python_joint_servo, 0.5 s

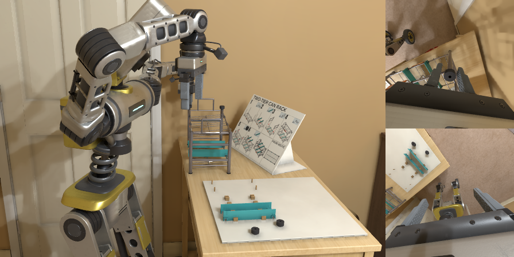R joints 147 30 -105 99 -40 98 -114, 327 -102 476, 0 0 -100, 0 -100 0, 110. L joints 79 115 -88 44 -80 88 95, 18 778 211, 0 0 -100, 24 97 0, 36. Torso joints 453. Base. Camera 656 -1127 742, -29 91 -31, 95 31 1
right.servo_j([2.562, 0.527, -1.831, 1.732, -0.700, 1.717, -1.986])
right.gripper.move(0.110)
left.servo_j([1.372, 2.008, -1.542, 0.768, -1.402, 1.530, 1.654])
left.gripper.move(0.036)
torso.move(0.453)
base.move(0.000, 0.000, 0.000)

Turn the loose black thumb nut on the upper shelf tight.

right.servo_j([2.559, 0.531, -1.834, 1.746, -0.704, 1.706, -1.982])
left.servo_j([1.384, 2.003, -1.563, 0.758, -1.391, 1.523, 2.632])
torso.move(0.457)
